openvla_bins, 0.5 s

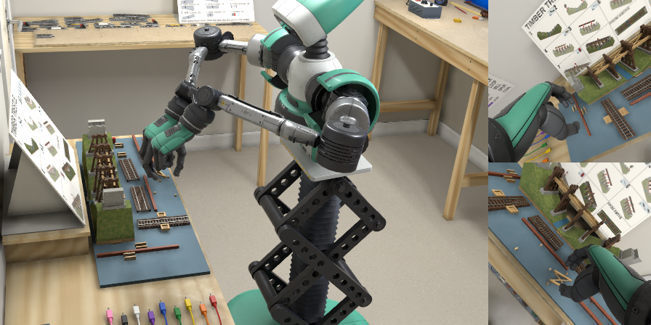R -254 -6 1988, -6 89 45, -83 21 -51, 37, tips 15 20 124, 24 73 126, 7 73 125, -10 40 66, -21 39 59. L -193 24 1635, -6 89 46, 96 -8 28, 38, tips 15 -20 124, 24 -73 125, 6 -73 125, -10 -40 66, -21 -39 59. Base. Camera 981, 6 -89 -46

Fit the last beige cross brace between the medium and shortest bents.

128 139 134 128 126 128 100 128 128 128 128 128 128 128 128 128 128 128 128 128 128 128 128 128 128 128 128 128 102 128 128 128 128 128 128 128 128 128 128 128 128 128 128 128 128 128 128
